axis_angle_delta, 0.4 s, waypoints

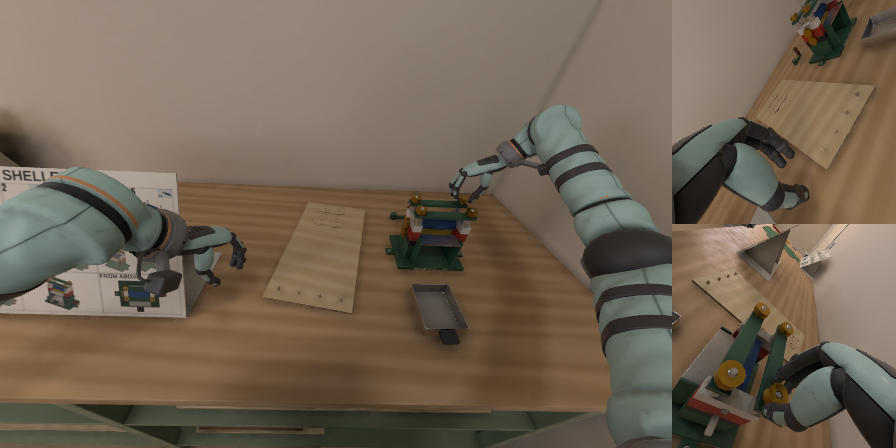R 567 -472 178, -2 2 -100, 52 85 1, 17, tips 12 24 104, 21 55 106, 5 54 105. L 460 85 162, 0 0 -100, -76 65 0, 30, tips 12 -18 105, 20 -61 105, 5 -61 105. Base. Camera 174 -23 476, 75 -22 -63, -24 -97 4

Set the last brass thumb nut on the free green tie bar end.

right position: 0.0 0.0 0.0; rotation: -0.02 0.02 -1.00 34.6; gripper: 0.3; thumb: 0.2 1.7 -0.5; index: -0.2 -1.0 -0.3; middle: 0.0 -0.7 -0.2
left position: 0.0 0.0 0.0; rotation: 0.99 -0.11 -0.04 0.1; gripper: 3.0; thumb: 0.0 -0.1 0.0; index: 0.0 0.0 0.0; middle: 0.0 0.0 0.0
base: 0.0 0.0 0.0
